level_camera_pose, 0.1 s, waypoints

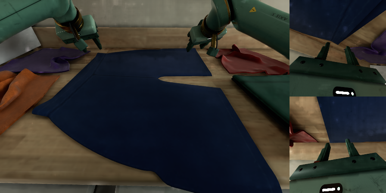R 218 172 534, 2 71 71, -98 17 -14, 50. L -208 157 486, 1 76 65, -98 15 -16, 50. Base. Head 0 40. Camera 1130, 0 64 76, 100 0 0
R555543383502571571402517486050 L448539371501576565402515484050 B500500500 E500500

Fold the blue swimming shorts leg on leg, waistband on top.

R557546401506566575400505503050 L450543384505576564400505502050 E500497
